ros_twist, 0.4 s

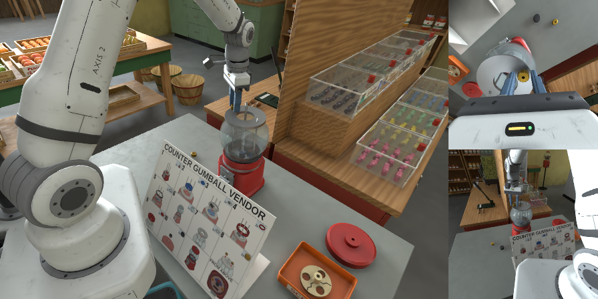R 530 278 332, 0 1 -100, 12 99 1, 32. Base. Camera 191 -361 722, 34 70 -63, 91 -42 2

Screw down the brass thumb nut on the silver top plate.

twist: {linear: {x: 0.000, y: 0.000, z: 0.001}, angular: {x: 0.00, y: 0.00, z: 0.88}}
gripper: {position: 0.000}
cmd_vel: {linear: {x: 0.000, y: 0.000}, angular: {z: 0.000}}
